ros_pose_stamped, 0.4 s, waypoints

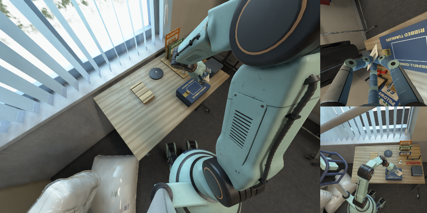R 450 -87 194, 19 -71 -67, 36 69 -63, 0, tips 0 -10 146, 6 3 147, -6 3 146. Base. Camera 36 206 690, 42 -3 -91, -7 -100 0
pose: {position: {x: 0.4499, y: -0.0866, z: 0.1935}, orientation: {x: 0.134, y: 0.905, z: -0.371, w: 0.160}}
gripper: {position: 0.0000}
thumb: {thumb_x: 0.0000, thumb_y: -0.0097, thumb_z: 0.1464}
index: {index_x: 0.0058, index_y: 0.0030, index_z: 0.1467}
middle: {middle_x: -0.0062, middle_y: 0.0035, middle_z: 0.1464}
base: {forward: 0.0000, left: 0.0000, turn_left: 0.000}

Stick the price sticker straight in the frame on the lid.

pose: {position: {x: 0.4285, y: -0.0490, z: 0.1883}, orientation: {x: -0.205, y: 0.864, z: -0.433, w: 0.156}}
thumb: {thumb_x: 0.0000, thumb_y: -0.0047, thumb_z: 0.1444}
index: {index_x: -0.0024, index_y: -0.0010, index_z: 0.1420}
middle: {middle_x: 0.0001, middle_y: 0.0002, middle_z: 0.1427}
base: {forward: 0.0002, left: 0.0000, turn_left: 0.000}
